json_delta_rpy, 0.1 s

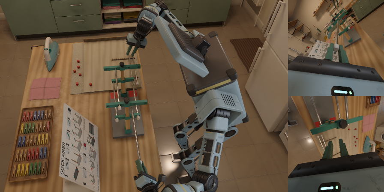R 440 -240 339, 39 2 -92, 92 2 39, 21. L 461 439 270, 18 -98 -12, -58 -1 -82, 17. Base. Camera 532 995 1384, -9 -65 -76, -99 12 2

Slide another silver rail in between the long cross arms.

{"right": {"position": {"x": -1.0, "y": -21.9, "z": -16.5}, "rotation": {"roll": -0.1, "pitch": 1.7, "yaw": 0.1}}, "left": {"grip": 0.00}}
